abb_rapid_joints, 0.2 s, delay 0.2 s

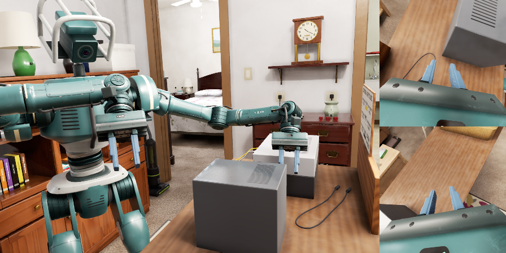R joints 101 13 -90 99 -123 99 98, 527 -15 301, 67 -18 -72, -25 -97 0, 33. L joints 33 64 -13 65 -84 84 -66, 501 512 157, 39 -48 -79, -77 -64 0, 33. Torso joints 410. Base. Camera 1120 -190 494, -85 48 -20, 50 86 -6
T_ROB_R: MoveAbsJ [100.6,12.6,-89.6,99.4,-122.8,98.8,97.9], vmax, fine, tool0;
T_ROB_R: g_MoveTo 33.0;
T_ROB_L: MoveAbsJ [32.9,64.5,-13.3,65.1,-84.0,84.5,-66.1], vmax, fine, tool0;
T_ROB_L: g_MoveTo 33.0;
Set_torso [410.0];
Set_base [0.0,0.0,0.0];

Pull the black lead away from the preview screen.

T_ROB_R: MoveAbsJ [100.7,12.6,-89.5,99.5,-122.8,98.8,98.0], vmax, fine, tool0;
T_ROB_L: MoveAbsJ [42.7,55.4,-23.5,52.6,-96.1,81.9,-70.7], vmax, fine, tool0;
Set_base [0.0,0.1,0.0];
